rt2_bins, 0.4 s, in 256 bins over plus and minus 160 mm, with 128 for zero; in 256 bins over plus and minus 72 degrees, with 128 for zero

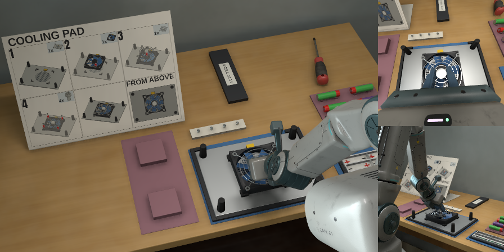R 467 241 67, 63 20 -75, 31 -95 0, 26. Base. Camera -353 355 1181, 64 5 -77, 7 -100 -1

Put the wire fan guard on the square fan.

0 138 131 123 128 128 128 255 128 128 128
